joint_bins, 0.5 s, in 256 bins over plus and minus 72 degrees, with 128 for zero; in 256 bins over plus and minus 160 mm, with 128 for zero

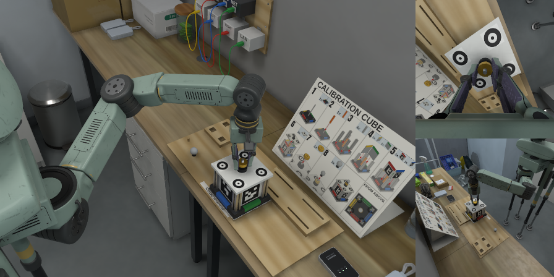R joints -46 106 76 93 73 103 68, 737 -28 172, 1 1 -100, -87 48 0, 27. Torso joints 551. Base. Camera 250 -649 985, 37 63 -68, 86 -50 1

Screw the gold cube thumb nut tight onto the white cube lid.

128 128 128 128 128 128 229 36 128 128 128 128
